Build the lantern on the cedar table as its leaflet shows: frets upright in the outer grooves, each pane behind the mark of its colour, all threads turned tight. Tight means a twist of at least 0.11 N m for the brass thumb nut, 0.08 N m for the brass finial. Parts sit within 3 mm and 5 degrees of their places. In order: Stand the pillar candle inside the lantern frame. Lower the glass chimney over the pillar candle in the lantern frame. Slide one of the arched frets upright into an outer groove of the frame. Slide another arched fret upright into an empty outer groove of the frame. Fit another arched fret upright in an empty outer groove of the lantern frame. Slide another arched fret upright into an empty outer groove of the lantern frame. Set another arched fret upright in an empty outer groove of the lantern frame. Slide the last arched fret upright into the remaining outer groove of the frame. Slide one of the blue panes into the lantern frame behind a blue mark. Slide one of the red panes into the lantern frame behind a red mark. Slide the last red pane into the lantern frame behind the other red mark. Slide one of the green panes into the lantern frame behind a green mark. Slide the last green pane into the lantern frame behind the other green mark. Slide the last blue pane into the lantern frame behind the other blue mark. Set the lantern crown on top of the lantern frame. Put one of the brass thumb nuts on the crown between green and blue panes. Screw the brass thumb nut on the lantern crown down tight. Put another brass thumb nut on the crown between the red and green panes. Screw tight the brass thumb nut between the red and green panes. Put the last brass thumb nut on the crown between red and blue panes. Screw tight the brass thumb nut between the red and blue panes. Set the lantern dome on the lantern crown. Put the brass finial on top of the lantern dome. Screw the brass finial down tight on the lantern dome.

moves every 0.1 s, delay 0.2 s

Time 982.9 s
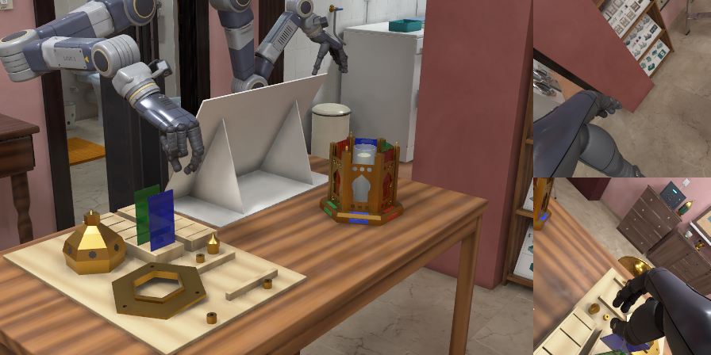C519 R459598536510599493582488444013t515533624i524561625m507561625r490540566l478540559e371557602 L555597793500600500412500453096t515512623i521394624m504394625r487393622l472396602e489605759

R491521496
R500514501
hold
hold
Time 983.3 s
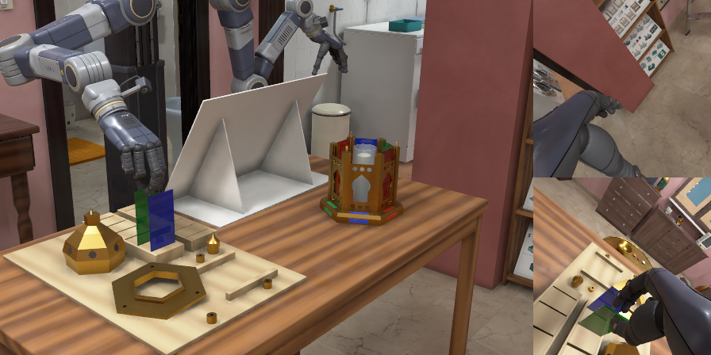C519 R449606531509599493574489434013t515533624i524561625m507561625r490540566l478540559e370561605 L555597792500600500412500453096t515512623i521394624m504394625r487393622l472396602e489604758

hold
hold
hold
hold
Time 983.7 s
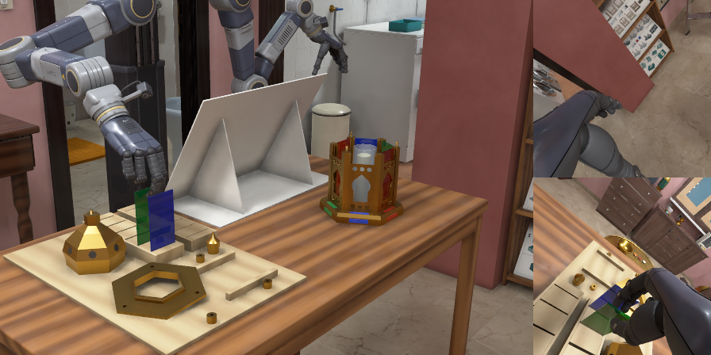C519 R449606531509599492574489434013t515533624i524561625m507561625r490540566l478540559e370561606 L555597793500600500412500453096t515512623i521394624m504394625r487393622l472396602e489604758

R500499501
hold
R500499501
hold
hold
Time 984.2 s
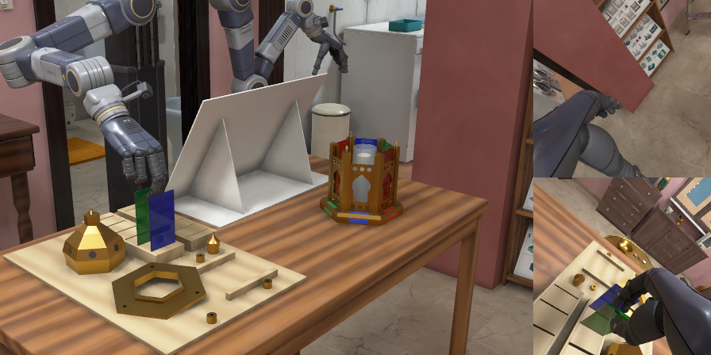C519 R450606531508599492574489434013t515533624i524561625m507561625r490540566l478540559e370561605 L555597793500600500412500453096t515512623i521394624m504394625r487393622l472396602e489604758

hold
Rt500504500i500495500m500495500
hold
Rt500504500i500494500m500495500
Rt500504500i500494500m500494500
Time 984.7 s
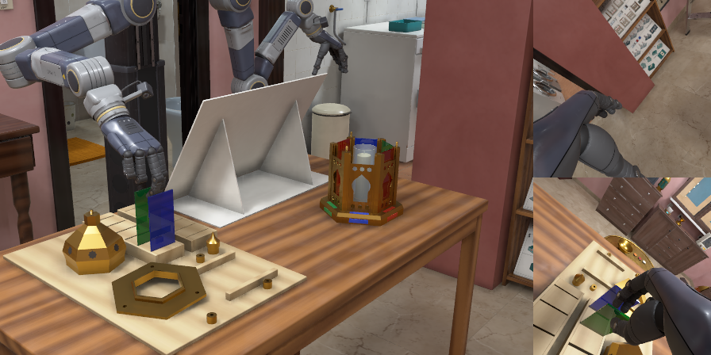C519 R450606531508599492574489434007t515535624i524558626m507558626r490540566l478540559e370561605 L555597793500600500412500453096t515512623i521394624m504394625r487393622l472396602e489604758

Rt500504500i500494500m500495500
Rt500504500m500495500
Rt500504499i499497499m499498499
Rt501510496i498495497m499496497r500500498l501500498
